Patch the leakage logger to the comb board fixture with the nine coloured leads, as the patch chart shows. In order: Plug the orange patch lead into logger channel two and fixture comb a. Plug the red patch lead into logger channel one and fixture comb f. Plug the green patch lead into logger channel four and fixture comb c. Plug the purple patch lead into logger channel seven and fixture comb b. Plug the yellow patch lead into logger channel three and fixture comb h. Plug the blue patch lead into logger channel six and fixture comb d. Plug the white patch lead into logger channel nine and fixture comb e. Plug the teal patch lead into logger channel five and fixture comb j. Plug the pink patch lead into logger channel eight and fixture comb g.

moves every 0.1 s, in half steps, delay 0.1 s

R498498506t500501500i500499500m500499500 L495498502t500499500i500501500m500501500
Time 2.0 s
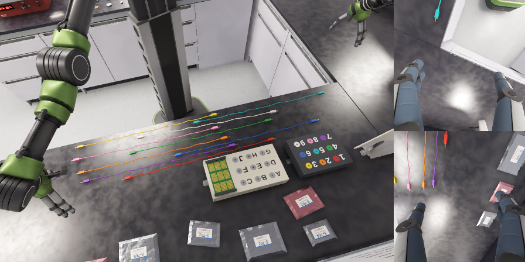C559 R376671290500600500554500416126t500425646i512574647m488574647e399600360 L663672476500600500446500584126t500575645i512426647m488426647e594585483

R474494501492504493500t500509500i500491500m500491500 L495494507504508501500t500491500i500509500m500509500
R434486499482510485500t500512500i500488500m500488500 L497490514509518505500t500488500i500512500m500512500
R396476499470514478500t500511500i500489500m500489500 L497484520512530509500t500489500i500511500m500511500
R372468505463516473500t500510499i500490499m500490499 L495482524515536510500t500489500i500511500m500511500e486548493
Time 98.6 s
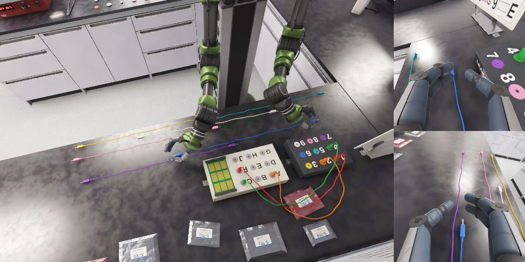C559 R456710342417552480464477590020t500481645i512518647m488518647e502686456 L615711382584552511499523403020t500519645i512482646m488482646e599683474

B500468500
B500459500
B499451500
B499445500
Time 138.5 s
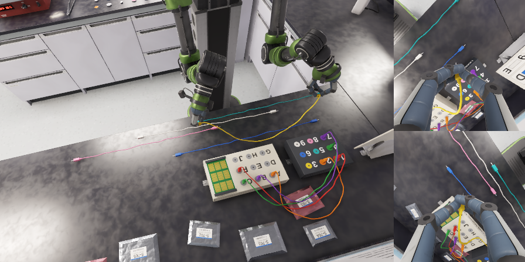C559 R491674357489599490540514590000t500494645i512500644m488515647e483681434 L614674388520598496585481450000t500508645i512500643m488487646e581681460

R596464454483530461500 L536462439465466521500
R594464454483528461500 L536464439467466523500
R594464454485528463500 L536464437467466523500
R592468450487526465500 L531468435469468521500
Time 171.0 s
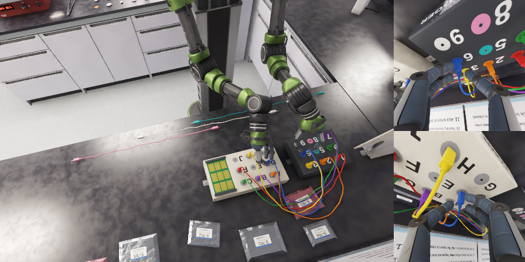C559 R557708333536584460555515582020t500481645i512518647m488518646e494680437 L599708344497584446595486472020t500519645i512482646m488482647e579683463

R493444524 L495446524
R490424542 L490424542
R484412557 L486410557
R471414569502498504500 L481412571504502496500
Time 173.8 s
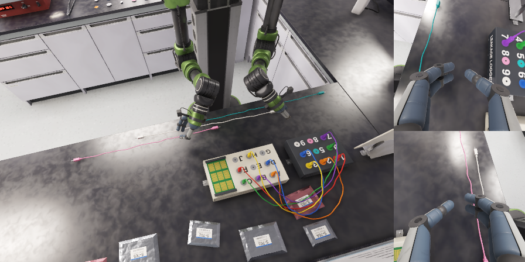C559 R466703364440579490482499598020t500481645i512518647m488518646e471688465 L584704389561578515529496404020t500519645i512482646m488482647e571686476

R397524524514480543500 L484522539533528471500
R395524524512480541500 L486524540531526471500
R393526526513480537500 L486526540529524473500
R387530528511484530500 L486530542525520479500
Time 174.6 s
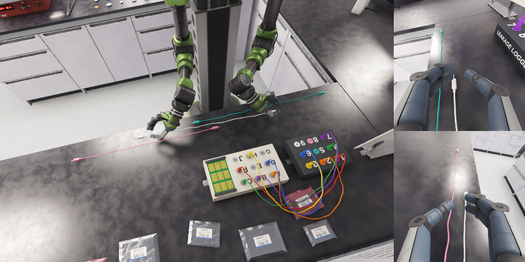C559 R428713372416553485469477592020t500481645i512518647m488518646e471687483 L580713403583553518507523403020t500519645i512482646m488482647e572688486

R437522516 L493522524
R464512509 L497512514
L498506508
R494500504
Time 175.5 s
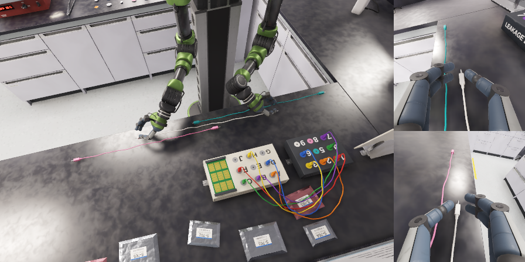C559 R417717374416552484469477592020t500481645i512518647m488518646e473687484 L578717406583552518507523403020t500519645i512482646m488482647e573688488

hold
hold
R502498502 L504500502
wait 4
R500514502 L500512500500502500500
R500528500502498500500 L502528500
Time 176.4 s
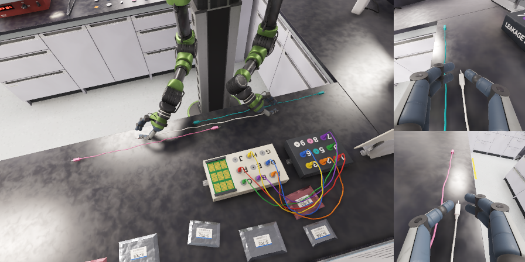C559 R417717374416552484469477592020t500481645i512518647m488518646e473687484 L579717406583552518507523403020t500519645i512482646m488482647e573688488

R498544500 L502542500
R498546500 L502546500500502500500
R498540502 L502540502
R500528502 L502528502
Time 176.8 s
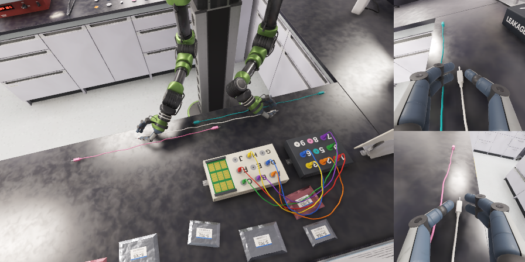C559 R417723374416552484468476592020t500481645i512518647m488518646e473687484 L579723406584552518506523403020t500519645i512482646m488482647e573688489

L500516502
R502508502
L500502502
hold
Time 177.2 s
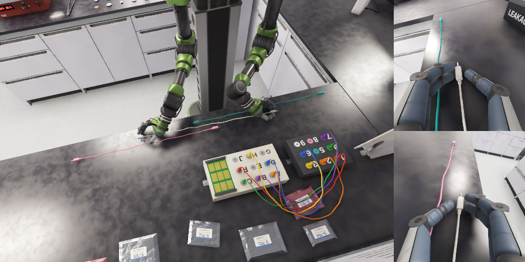C559 R417726374416552484468476592020t500481645i512518647m488518646e473687484 L579726406584552517505523403020t500519645i512482646m488482647e573688489

R500502502
Rt500499501
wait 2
Rt500504500i500495500m500495500 L500502502t500496500i500505500m500505500
R500504502t500505500 L500504502
Lt500496500
R500504502t500505500i500495500m500494500 Lt500496500i500505500m500506499
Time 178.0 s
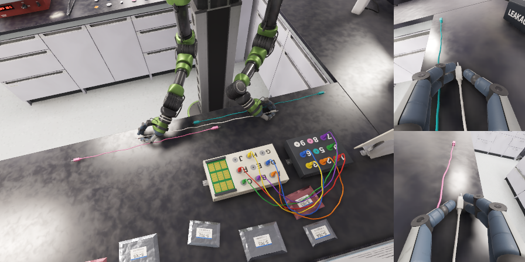C559 R417726374416552484468476592013t500486645i512514647m488517647e473687484 L579726406584552517505524403014t500515645i512487647m488483647e573688488

Rt500505500i500495500 Lt500496500i500505500
Rt500505500i500495500m500493499 Lt500496500i500505500m500506499
Rt500505500i500495500m500493499 Lt500496500i500505500
Rt500505500i500495500m500492499 Lt500496500i500505500
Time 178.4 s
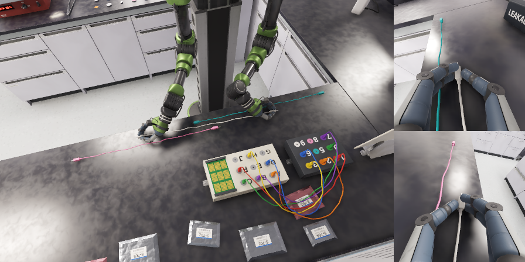C559 R417726374416552484468476592005t500491646i512509647m488516648e473687484 L579726406584552517505524403007t500511645i512492647m488483647e573688488

Ri500495500 Lt500496500i500504500m500506499
Rt500507497i500495498m500491497 Lt500496500m500502499
R498500500t500519488i500487492m500481491 L502498500t500492496i500506497m500509497
R498492500t500528480i500479487m500471485 L502490500498500502500t500481489i500515492m500519492
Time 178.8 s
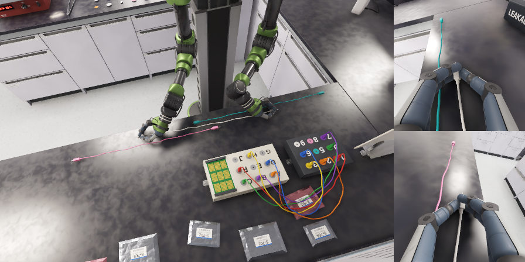C559 R417726374416552484468476592000t500494645i512504646m488516648e473687484 L579726406584552517505524403001t500507645i512495647m488483647e573688488

R502466496496504494500t500528479i500479486m500469483 L500464498494494506500t500472480i500523485m500529486
R504434494492510488500t500525483i500481489m500468484 L498434494488488510500i500522486
R510402490489518480500t500519489i500487493m500472487 L496404490481482515500t500480488i500516491m500525489
R512382488485524471500t500513493i500491496m500476490 L497384486477476519500t500487493i500510495m500521491
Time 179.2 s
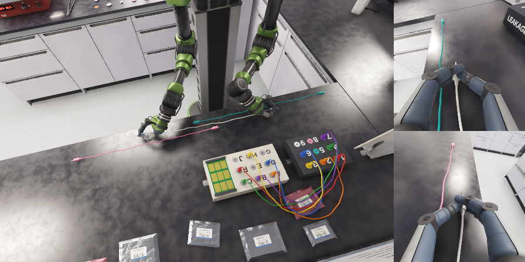C559 R417718373418556486471480593000t500497642i512500643m488516648e473687482 L578718405580556519509519402000t500503642i512501643m488484647e573688488

R515370487483528467500t500508496i500496498m500481492 L495372484473472523500t500493497i500506498m500517494
R515368487483528465500 L495370482473470525500
R512384488487524469500 L497386484475474521500t500489495i500508496m500518493
R510410492489520476500 L498410488481480515500t500486493i500510495m500519492
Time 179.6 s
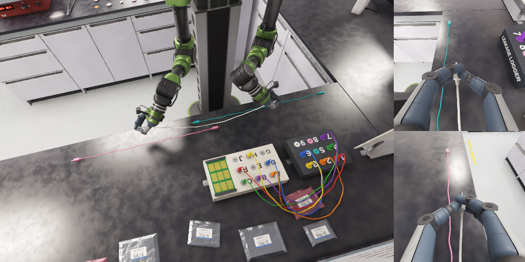C559 R420700371427568492481492598000t500495643i512501644m488516647e471688475 L577700402570568521521508403000t500505643i512500644m488485647e571687483

R506442496493514484500 L500442496488488510500t500490495i500506496m500515494
R504468500496508492500
L500488502
Li500507497m500516494
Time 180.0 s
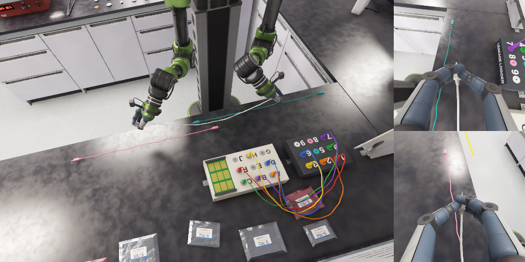C559 R421691370433574494488497599000t500495643i512501644m488516647e470688467 L577691401565573520527502404000t500505643i512500644m488484647e569686478

hold
hold
B500502500
B500510500
B500524500
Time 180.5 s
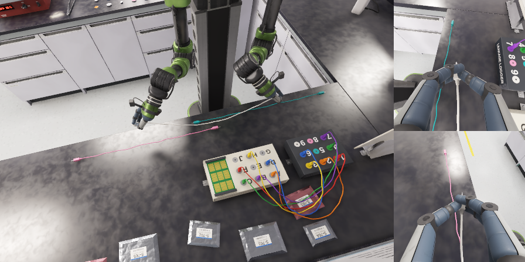C559 R421691370433574494488497599000t500495643i512501644m488516647e470688466 L577691401565573520527502404000t500505643i512500644m488484647e569686478

R506496504 B500540500
B501553500
B501560500
B501562500
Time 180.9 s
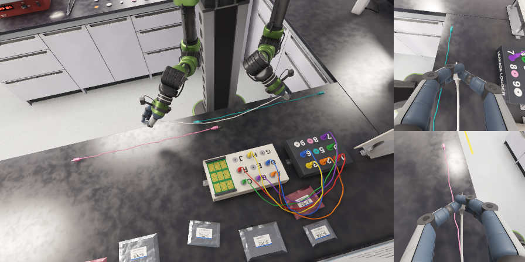C559 R434691373433574494488497599000t500495643i512501644m488516647e484688470 L590691404565573520527502404000t500505643i512500644m488485647e583686481

B500559500
Rt500509496 B500551500
B500538500
Lt500491496m500517493 B500523500
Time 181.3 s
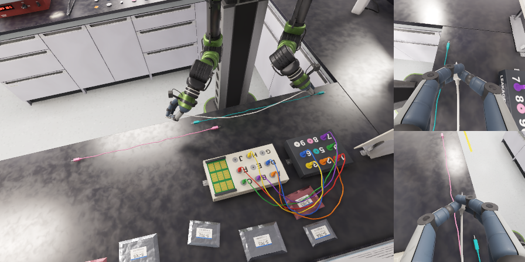C559 R459691380433574494488497599000t500495643i512501644m488516647e507688476 L616691410565573520527502404000t500505643i512500644m488485647e606686487

hold
hold
hold
hold
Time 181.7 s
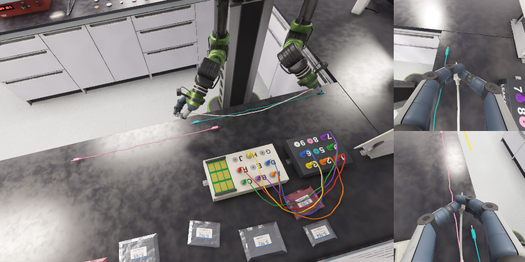C559 R464691381433574494488497599000t500495644i512501644m488515647e513688477 L621691412565573520527502404000t500505644i512500644m488485647e612686488

hold
hold
B500500500
hold
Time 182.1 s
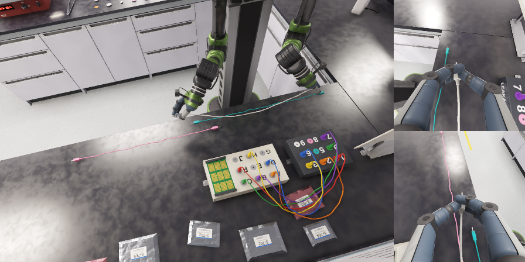C559 R464691381433574494488497599000t500495644i512501644m488515647e513688477 L620691412565573520527502404000t500505644i512500644m488485647e612686488

hold
hold
R508494498498504498500t500509496m500481491 L502494496498498504500
R518488493494508494500 L504490490494494508500
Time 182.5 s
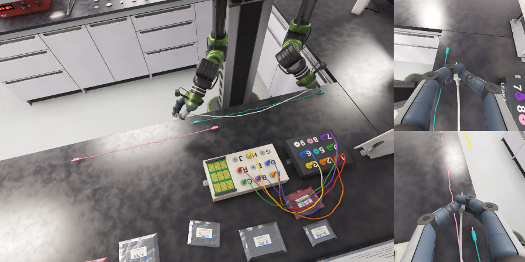C559 R463691381433574494488497599000t500495644i512501644m488515647e513688477 L620691412565573520527502404000t500505644i512500644m488485647e612686488

R535480481489518486500 L507482478487490514500
R547474472483524479500 L509476468483484519500
R558470462479532475500 L510470460479480525500
R562466460479534473500 L512468454477478529500
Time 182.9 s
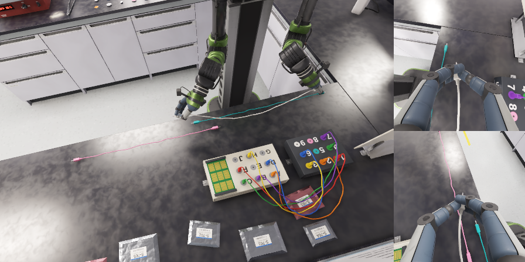C559 R469689378439579496497503600000t500495644i512501644m488515647e512688471 L620689408558579519533499406000t500505644i512500644m488485647e611685483

R566464459477536471500 L512466454477478529500
R568464461477536471500 L512464452477478529500
R568464461477536471500 L512464454475478529500
R568464461477536471500 L512464454475478529500
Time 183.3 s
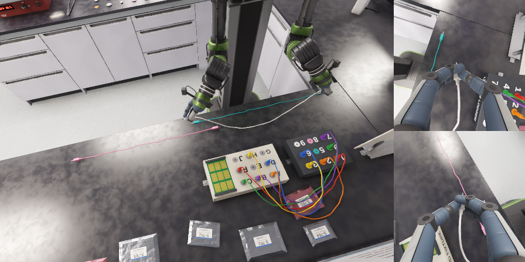C559 R478684372450586497516513598000t500495644i512501644m488515647e512687462 L622684401544588515544494410000t500505644i512500644m488485647e611683477

R568464459477536471500 L512466454475478529500t500491496m500518492
R568464459477536471500 L512466454477478529500
R566464461477536471500 L512466454477478529500
R566464461475536471500 L514466454475478529500
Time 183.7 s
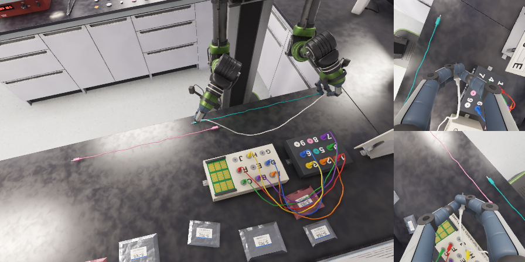C559 R491678364465593494540521589000t500495644i512501644m488515647e515684449 L623679392526596506557490419000t500506644i512501644m488485647e612680468

R566466461475536471500 L514466454475476529500
R566466461477536471500 L512466454475476529500
R568466461477536471500 L512466456475478529500
R568464461477536471500 L512468456475478529500
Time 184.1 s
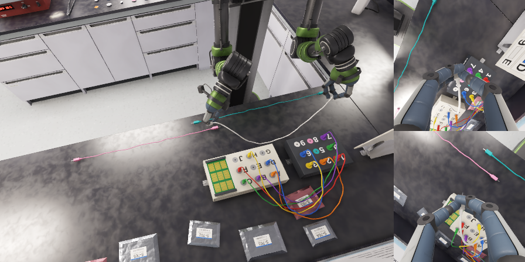C559 R500674358477597488558524578000t500495644i512501644m488515647e517681443 L625674385512599497568489427000t500506644i512501644m488485647e614678464

R568464461477536471500 L512468456475478529500
R566464463477536471500 L512466454477478531500
R565466463477536471500 L510466454477478531500
R566468461477536471500 L510468454477478529500
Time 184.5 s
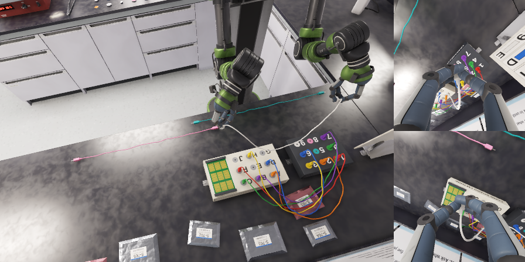C559 R511668351489597479576521561000t500495644i512501644m488515647e520678435 L626669377497599483578492438000t500506644i512501644m488485647e617676459

R568472457479534473500 L506474448479478527500
R570478449485530477500 L498482440483480523500
R573492437493522486500 L483494419491486520500
R573506421502514492500 L468506399501492514500
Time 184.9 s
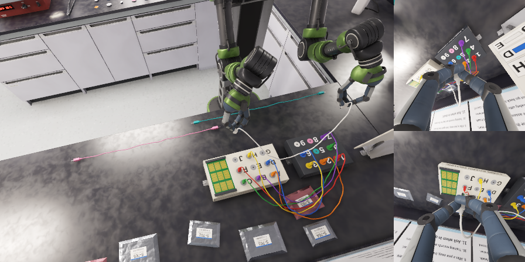C559 R522664344499595469589515543000t500495644i512501644m488515647e525674429 L627665368485594471585498448000t500506644i512501644m488485647e620673455

R576518409510506498500 L455518382510496508500
R576524401514502501500t500511496i500494497m500480491 L447526372514498507500t500487494i500509494m500520490
R578528399516500503500t500514493i500491495m500477489 L443528368516500505500t500484492i500512493m500523489
R578528401516500503500t500518491i500489494m500475487 L441530370516500505500t500481490i500514492m500525487
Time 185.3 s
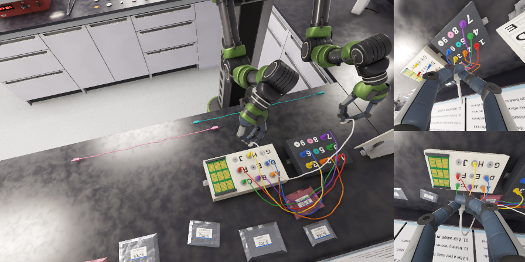C559 R536667328499597474592511538000t500494644i512500644m488515647e533662416 L620668348479594474587506452000t500506644i512501644m488485646e618661440

R578530405516500503500t500521488i500487492m500473485 L441530374516500503500t500478487i500516490m500527485
R573532415512500502500t500523486i500485491m500470484 L442534388512500502500t500475485i500517489m500529484
R560542444504498502500t500526483i500483489m500468482 L447542428504500500500t500474484i500518488m500531483
R547552480494498500500i500484490 L455552478494500498500t500475484
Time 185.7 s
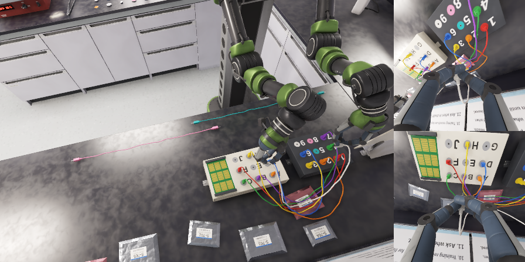C559 R547671314498598482592509538000t500495644i512499643m488515647e538651407 L612672329477596482587512452000t500505644i512503643m488486646e615647429

R527566525482498495500t500525484 L460566538482500495500
R512574560472500493500t500523486i500487491m500469483 L465576585472500495500t500477486i500515490m500529484
R499580582464500491500t500517491i500491495m500473487 L470580615464500493500t500483491i500511493m500525487
R493580590460500490500t500512495i500495497m500478489 L471580627460500490500t500488495i500507496m500521490
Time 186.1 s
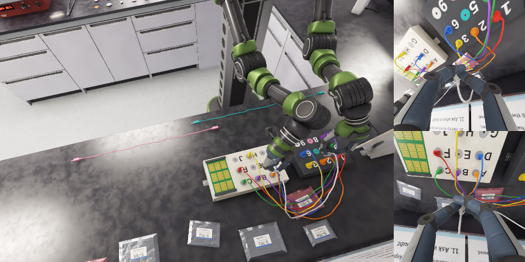C559 R553681314499597476592510538000t500496643i512498642m488515647e539655412 L605682329479595477587507452000t500505643i512503643m488485646e611654434

R487580588460500490500t500508497i500498499m500481491 L473576627460500490500t500487494
R485576581462500491500 L473574619462500491500t500483491i500511494m500524488
R487568566468500493500 L478566595468502493500t500479488i500513491m500526486
R490558548478500495500 L485556567478500495500t500477486i500516490m500528485
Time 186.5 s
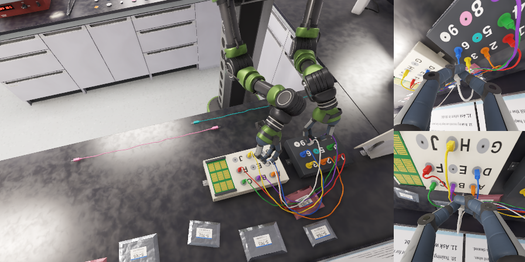C559 R551696328505588454593513535000t500494645i512499643m488514646e531677438 L600696351485588454587490452000t500506644i512502644m488486646e611679467

R495542526488500498500 L493540538486500497500t500482490i500512493m500525487
R498528512 L497528516494500500500t500488494i500507496m500520490
R500514504498500500500 Lt500492497i500504498m500518492
Rt500514492i500496498m500486495 L502508502
